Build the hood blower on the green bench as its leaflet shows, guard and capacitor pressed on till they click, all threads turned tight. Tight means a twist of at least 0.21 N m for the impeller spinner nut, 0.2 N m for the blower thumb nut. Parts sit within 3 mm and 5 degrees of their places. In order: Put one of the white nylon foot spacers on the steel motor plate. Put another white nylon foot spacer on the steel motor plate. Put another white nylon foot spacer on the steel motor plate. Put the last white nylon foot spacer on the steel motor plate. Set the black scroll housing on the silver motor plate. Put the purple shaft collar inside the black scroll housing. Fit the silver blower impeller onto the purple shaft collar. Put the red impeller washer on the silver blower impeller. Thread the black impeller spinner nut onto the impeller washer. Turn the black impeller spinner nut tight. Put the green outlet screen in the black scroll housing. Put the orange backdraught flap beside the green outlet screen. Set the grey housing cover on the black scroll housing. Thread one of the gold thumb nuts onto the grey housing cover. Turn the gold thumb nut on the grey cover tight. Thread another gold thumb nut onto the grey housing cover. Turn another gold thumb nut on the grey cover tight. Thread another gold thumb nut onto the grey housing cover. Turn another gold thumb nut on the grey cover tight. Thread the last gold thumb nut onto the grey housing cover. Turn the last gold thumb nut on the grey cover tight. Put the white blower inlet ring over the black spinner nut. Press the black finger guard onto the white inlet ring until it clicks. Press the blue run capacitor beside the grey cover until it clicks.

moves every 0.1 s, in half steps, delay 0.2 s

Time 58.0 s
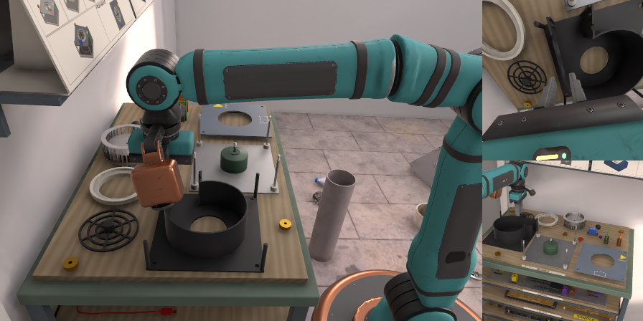C534 R473612388500600499600500503026

R503558501
R503548501
R503534501
hold
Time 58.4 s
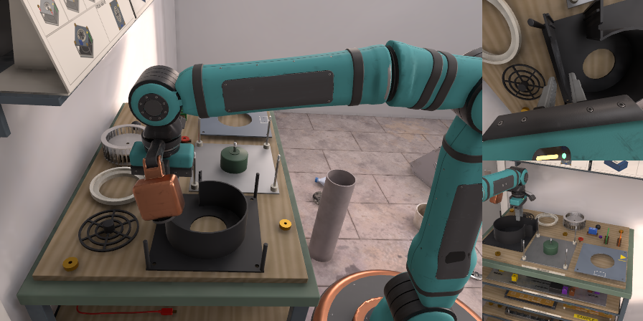C534 R473621389500600500600500503026

R503506501
hold
R502498499500500500474
hold
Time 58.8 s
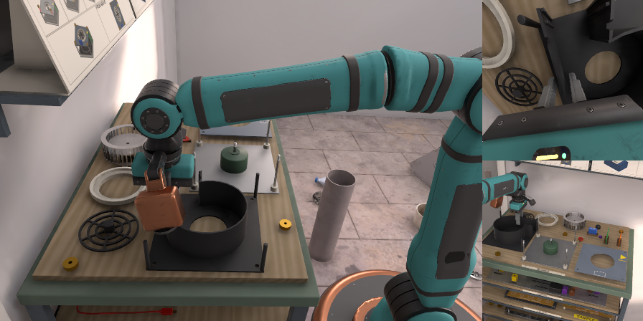C534 R473625389500600500600500503026

hold
R501498502
hold
hold
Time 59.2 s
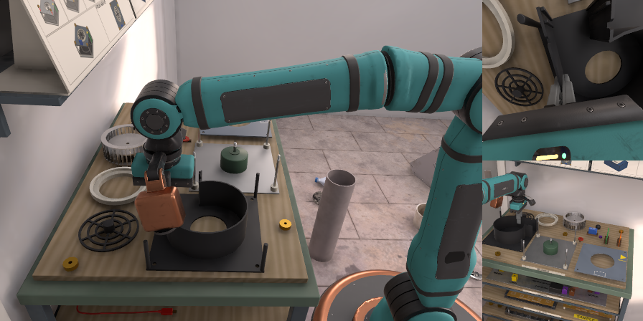C534 R473625389500600500600500503003

R503474498
R508448495
R515408493
R520382494
R522372508
